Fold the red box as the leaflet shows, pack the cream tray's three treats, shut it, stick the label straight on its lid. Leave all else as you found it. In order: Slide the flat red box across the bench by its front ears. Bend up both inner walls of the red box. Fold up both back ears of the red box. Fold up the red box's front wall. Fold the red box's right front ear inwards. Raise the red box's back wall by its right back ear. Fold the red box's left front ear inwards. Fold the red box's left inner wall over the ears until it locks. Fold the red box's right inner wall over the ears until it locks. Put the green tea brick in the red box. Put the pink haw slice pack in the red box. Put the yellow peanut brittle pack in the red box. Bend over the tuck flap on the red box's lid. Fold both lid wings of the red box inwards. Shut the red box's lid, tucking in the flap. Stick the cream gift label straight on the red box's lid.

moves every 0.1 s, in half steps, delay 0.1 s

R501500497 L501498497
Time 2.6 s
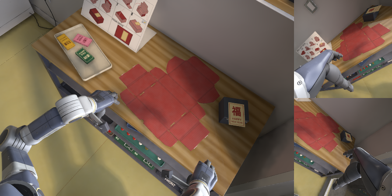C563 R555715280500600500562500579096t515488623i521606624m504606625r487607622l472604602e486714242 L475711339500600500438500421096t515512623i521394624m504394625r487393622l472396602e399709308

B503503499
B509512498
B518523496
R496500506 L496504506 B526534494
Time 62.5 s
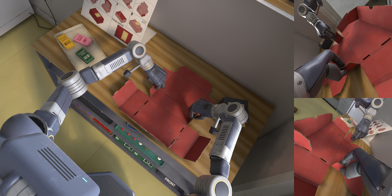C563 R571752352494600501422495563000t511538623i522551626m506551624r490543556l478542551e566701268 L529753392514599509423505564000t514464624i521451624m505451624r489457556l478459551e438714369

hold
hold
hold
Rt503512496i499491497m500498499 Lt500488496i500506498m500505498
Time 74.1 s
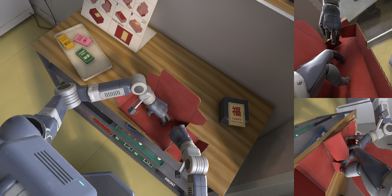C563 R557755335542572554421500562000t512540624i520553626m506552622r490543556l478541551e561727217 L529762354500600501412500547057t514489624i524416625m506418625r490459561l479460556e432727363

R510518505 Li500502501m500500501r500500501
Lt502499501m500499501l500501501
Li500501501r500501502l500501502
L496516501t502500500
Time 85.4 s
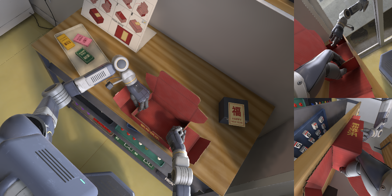C563 R558756336561542568425501567000t512540624i520552626m506552624r490543556l478541551e545740209 L508756364506597478423519561000t515459624i524447625m506447625r490460558l479460553e420728362

Lr499499499l500499499
hold
Lt502483493i498509496m499508496r500499499
R503514500 Lt501494498i499503499m499503499r501500500
R503514500505500490500 L502494499t500501500i500499500m500499500l500501501
L500464500t500502500i500498500m500498500
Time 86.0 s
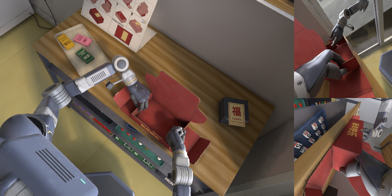C563 R558756336561542568425500567000t512540624i520552626m506552624r490543556l478541551e545740209 L508756364506597478423519561000t515459624i524446625m507446625r490459557l478459552e420728362

R504514502506500492500 L500428500t500503500i500497500m500497500e501468523
R504512502508500491500 L495414504499496498500t500503500i500496500m500496500e497464524
L488424510495490497500t500512500i500488500m500488500r499501504l500500502e488476513
L473456523482470492500t500519500i500483500m500481500l500500503
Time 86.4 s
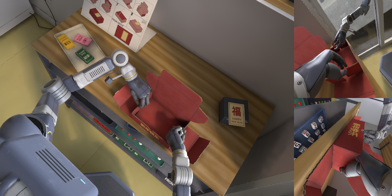C563 R558756336561540568425500567000t513540625i520552626m506552624r490543556l478541551e545740209 L508744365507597478423519560005t515463624i524443625m507443625r491459557l478460553e420723366

L459486538473452487500i500484500r499499505l500501503
L450502543467444483500t500510500r500500505l500500502
L448504544467442483500l500500502
L450506543469442485500r500501503l501500502e446556431
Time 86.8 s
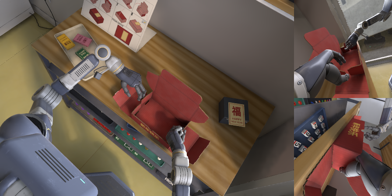C563 R558756337562540568426501567000t513540625i520552626m506552624r490543556l478541551e544741209 L501738372525591466411535529040t515481624i524425625m507425625r490459563l478460556e409731359

L450508540467442486500r500500502
L449506539469444485500l501500502
R504514499506498492500 L450506540469444485500
L452508539469444485500l500500501
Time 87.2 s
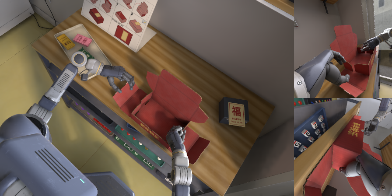C563 R558756337562540568426501567000t513540625i520552626m506552624r490543556l478541551e544741209 L490739381551577461414547479042t515482624i524424625m507424625r490460566l479460558e400743342

L455514533469442485500l500501501
L464528528468444493500
L474544522466446500500e527530421
L486564517463446506500
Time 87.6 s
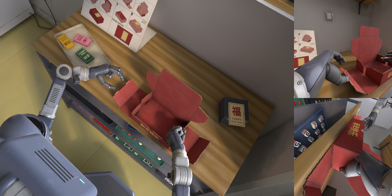C563 R558755337562540568426501567000t513540625i520552626m506552624r490543556l478541551e544741209 L481742390573562472438544435042t515482624i524424625m507424625r490460566l479461559e402753322

L493574511464448510500
L501570502471460509500
L509558495480474507500
L508534493
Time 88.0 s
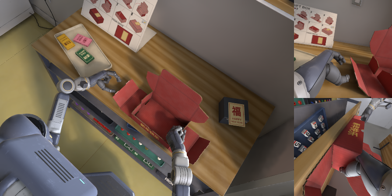C563 R558755336562540568426501567000t513540625i520552626m506552624r490543556l478541551e544741209 L479757393579560484466521408042t515482624i524424625m507424625r490460566l479461560e412758306

L505512496497498503500
hold
hold
hold
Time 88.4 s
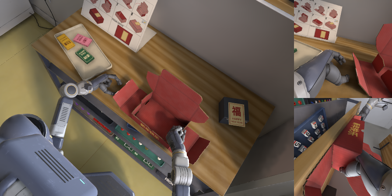C563 R558755336562540568426501567000t513540625i520552626m506552624r490543556l478541551e544741209 L480761392578561486471515406042t515482624i524424625m507424625r490460566l479461560e415759303

hold
L499498498
hold
L500498497
L500498497
hold
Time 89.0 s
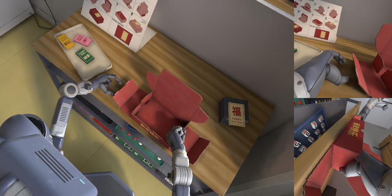C563 R558755336562540568426501567000t513540625i520552626m506552624r490543556l478541551e544741209 L480761392578561485470515406042t515482624i524424625m507424625r490460566l479461560e415759303

hold
R506514500 L523502483
R507512502509500489500 L545504467
R507510502511500488500 L554502459
R507510502509498489500 L550500457
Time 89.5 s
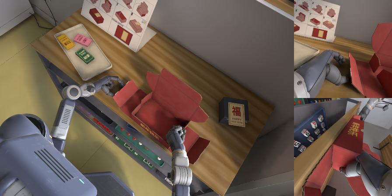C563 R558755337562538568426501567000t513540624i520552626m506552624r490543556l478541551e544741209 L485762389578561485470515406042t515482624i524424625m507424625r490460566l479461560e418759300

R506512500t505527488 L547498457
L547498460502504499500
L541490468506512498500t504505501
L533480480515520495500t506508502
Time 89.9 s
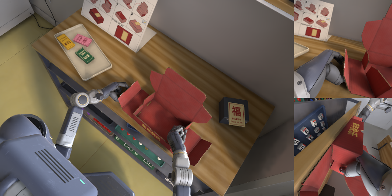C563 R559755337562536570425501566000t513540624i520552626m506552624r490543556l478541551e546739208 L494761381578561486470516406036t510476623i524424625m507424625r490460566l479461560e424758293

L536466480525534492500t509511502
L541456478532548488500t510512502e439500576
L549456468538556486500t512512502e432490595
L551466464541560486500t513510502e443480599
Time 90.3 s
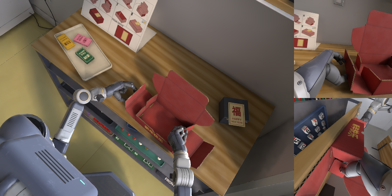C563 R560755336562535570425501566000t513539625i520553626m506552624r490543556l478541551e547738207 L500754378576561479451534420039t509479623i524424625m507424625r490460566l479461560e415759304

L553480460542560488500t512509502e466474598
L553492460542560488500
R488512505503500497500 L543504464544560486500
R488514505502500499500 L531510471545560485500t499516502
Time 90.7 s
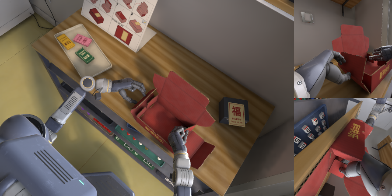C563 R560755336563535569426501567000t513539625i520553626m506552624r490543556l478541551e546738207 L508746372569563465428558462036t526475623i524424625m507424625r490460566l479461560e406752327

R496514501499500498500 L514500483544556483500t493501500
R497514500499500498500 L506496482544558483500t492495499
L501496483544558486500t492493499
L500496484539554487500m499501500
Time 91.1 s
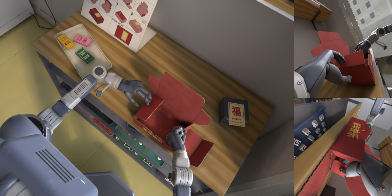C563 R558756336562537569425501566000t513540624i520553626m506552624r490543556l478541551e545739208 L512747366559569459430569516047t519487625i524424625m507424625r490460566l479461560e411745344

R498512501 L499498490525534492500m499501501e520468541
hold
hold
hold
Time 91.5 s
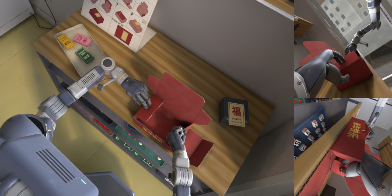C563 R558756336562537569425501566000t513540624i520553626m506552624r490543556l478541551e545740208 L512747364552574458442567547043t515483624i524424625m506424625r490460566l479461560e415738353

L499502490505496506500t500496500i500504500m501505500
L502504480510494512500t500495500m501506500
L506506482513496518500i500505500
L510508487515498521500t500496500i500504500m500501500
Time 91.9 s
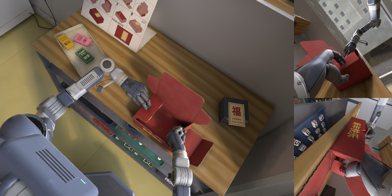C563 R558756336562537569425501566000t513540624i520553626m506552624r490543556l478541551e545740208 L512747363550578462438563548037t515480624i524427625m506427626r490460566l479461560e413739352

Rt506526488 L511514491518500524500t500496500i500504500m500499500
L509520492521500527500t500496500i500504500
L506524495522500529500t500496500i500499500e508468530
L505526496522500529500t500495499i499501500m500504499
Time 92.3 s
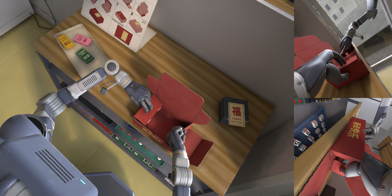C563 R558756336562537569425501566000t513540624i520553626m506552624r490543556l478541551e545740208 L513750361535590473429544554030t515475624i524432625m506428625r490460566l479461560e414735356

L503522497521500527500t500495499i499500500r500500498l500500499
L502516499517500523500i499504500m500505499l500500498
L500512500513500518500t500496499r500500497
L499508498510500512500t500496499i500504499m500503499l501499498
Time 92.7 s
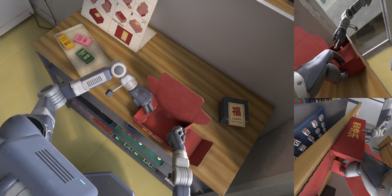C563 R558756336562537569425501566000t513540624i520553626m506552624r490543556l478541551e545740208 L513754361517598487422521559022t515471623i523434625m506432625r490460565l478461559e416728362

L499504498505500506500t500495499i500503499m500503499r500499498
Lt500494499i500504499m500503499r500499498l500499498
Lt501493499
Lt501492498i500505499m500504499
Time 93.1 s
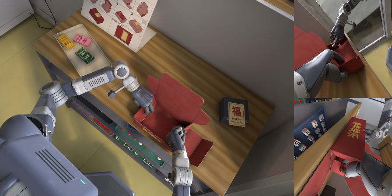C563 R558756336562537569425501566000t513540624i520553626m506552624r490543556l478541551e545740208 L513755361511599492421514560018t515469623i523436624m506435624r490459562l479460557e417726364

Lt501490497i499506499m500505499r500500499
Lt501489497i499507499l501500499
Lt501488497m499506499r500500499
Lt501487496i499508498m499506498
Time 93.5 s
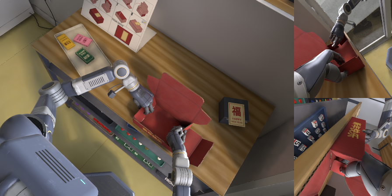C563 R558756336562537569425501566000t513540624i520553626m506552624r490543556l478541551e545740208 L513755361511599492421514560016t515468623i523437624m507436624r490459561l478460555e417726364

Lt501485496i499509498m499507498r500499499l500500499
Lt502484495m500508497
Lt502483494i499510497m500508497r499499499
Lt502481494i499510497m500509497r499500499
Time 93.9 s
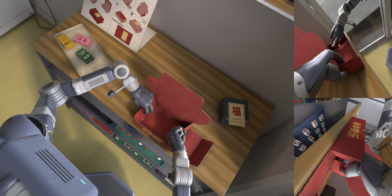C563 R558756336562537569425501566000t513540624i520553626m506552624r490543556l478541551e545740208 L513755361511599492421514560014t515467623i523438625m506437624r490458560l479460554e417726364

L502502499
Lt502480493i499511496m499510496r500500499l500499499
Lt502479492i499511496r500500499
L500500497493500492500t501489497i499506498m500505498
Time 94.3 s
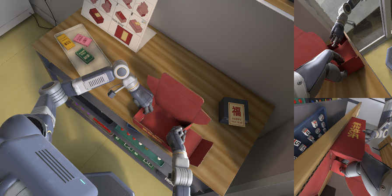C563 R558756336562537569425501566000t513540624i520553626m506552624r490543556l478541551e545740208 L513755361511599492421514560013t515467623i523439625m506438625r490458559l478460554e417726364

L500496494486498480500t500501500i499500500m501500500r500500501l500501501
L499500493481498474500t500502500i500498500m501498500r500500501
Rt507525489i500483493m499490494 L498512494479500473500t500502500i500497500m500497500e481538466
L497528497485500479500t501501500i500496500m500496500
